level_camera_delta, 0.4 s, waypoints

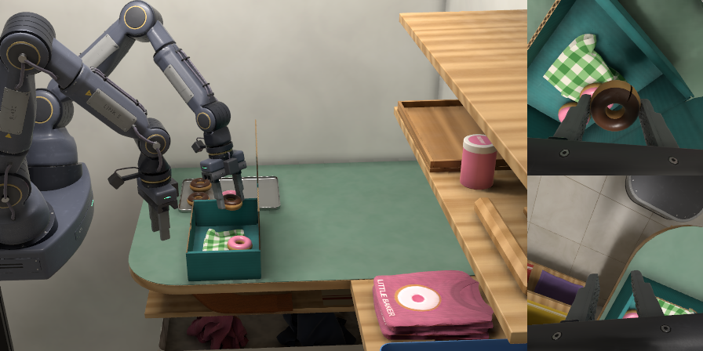R -248 817 1412, 0 100 0, -52 0 85, 35. L -106 890 1684, 16 97 -18, 75 0 66, 53. Base. Camera 1000, -1 44 90, 100 2 0

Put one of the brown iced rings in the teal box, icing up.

R500500501 L513540500500498500499 B500500500
